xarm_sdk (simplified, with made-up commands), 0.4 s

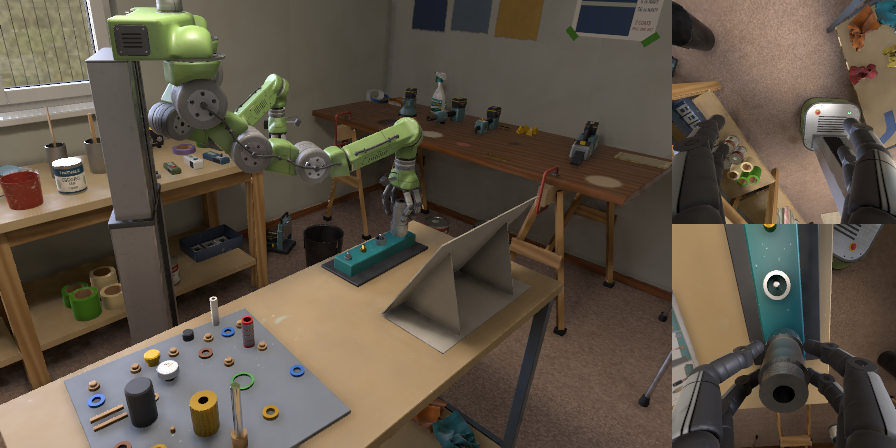R 649 -101 123, 0 0 -100, -42 91 0, 43, tips 19 -29 146, 18 29 146, -18 30 146, -18 -29 147. L 346 401 167, 0 0 -100, 0 -100 0, 126, tips 18 74 147, 18 -74 147, -18 -74 147, -18 74 147. Base. Camera 97 -1373 751, 24 87 -44, 97 -25 2
right.set_servo_cartesian([649.4, -101.5, 123.2, -179.8, -0.3, -155.1])
right.set_gripper_position(289)
right.move_thumb(18.8, -29.4, 146.3)
right.move_index(18.4, 29.4, 146.4)
right.move_middle(-18.4, 29.7, 146.2)
right.move_ring(-18.4, -29.4, 146.6)
left.set_servo_cartesian([345.5, 401.3, 167.0, 179.9, 0.1, 0.0])
left.set_gripper_position(850)
left.move_thumb(18.4, 74.0, 146.6)
left.move_index(18.4, -74.1, 146.5)
left.move_middle(-18.4, -74.1, 146.5)
left.move_ring(-18.4, 74.1, 146.5)
base.move(0.0, 0.0, 0.0)

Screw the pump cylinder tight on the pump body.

right.set_servo_cartesian([649.3, -101.6, 123.1, -179.9, -0.4, -104.7])
right.set_gripper_position(292)
right.move_thumb(18.8, -29.6, 146.3)
right.move_index(18.4, 29.8, 146.5)
right.move_middle(-18.4, 29.6, 146.2)
right.move_ring(-18.4, -29.6, 146.7)
left.set_servo_cartesian([345.5, 401.3, 167.0, 180.0, 0.0, 0.0])
base.move(0.1, 0.0, 0.0)
